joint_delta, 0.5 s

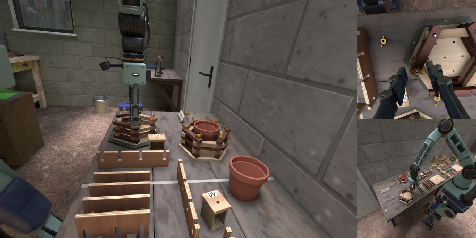R joints -17 49 33 117 -53 31 -102, 329 301 99, 0 -1 -100, -20 98 -1, 39. Torso joints 364. Base. Camera 379 -252 334, 16 91 -38, 99 -14 8

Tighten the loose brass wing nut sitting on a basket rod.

R551529564501425539209468 B500500500
